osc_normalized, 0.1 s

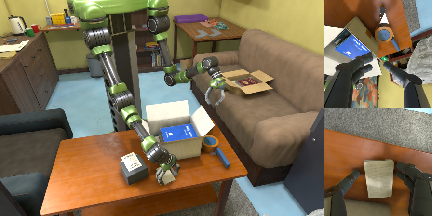R 666 -227 18, -1 -1 -100, -21 -98 1, 84, tips 0 -51 146, 12 50 147, -12 50 147. L 612 180 290, 19 -46 -87, 93 38 0, 24, tips 0 21 145, 12 -20 147, -12 -19 147. Base. Camera 1167 -691 956, -62 53 -58, 66 75 -2

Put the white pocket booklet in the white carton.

[0.000, 0.000, 0.000, 0.000, 0.000, 0.000, -0.34, 0.000, 0.000, 0.000, 0.000, 0.000, 0.000, 0.000, 0.000, 0.000, 0.000, 0.000, 0.000, 0.000, 0.000, 0.000, 0.62, 0.000, 0.000, 0.000, 0.000, 0.000, 0.000, 0.000, 0.000, 0.000, 0.000, 0.000, 0.000]
